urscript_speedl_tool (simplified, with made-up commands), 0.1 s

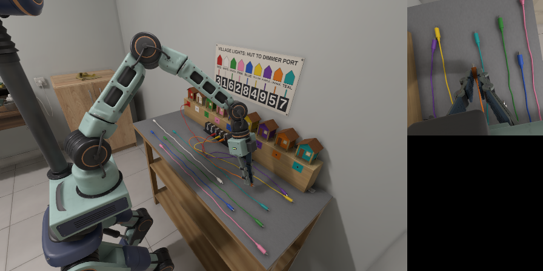R 192 538 539, 24 93 -27, -72 -1 -69, 11. Base. Camera 598, 1 53 85, 100 -2 0

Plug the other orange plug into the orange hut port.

speedl(in_tool([0.030, 0.003, -0.074, 0.22, 0.01, -0.61]), a=5)
rq_move(255)
set_base([0.000, 0.000, 0.00])
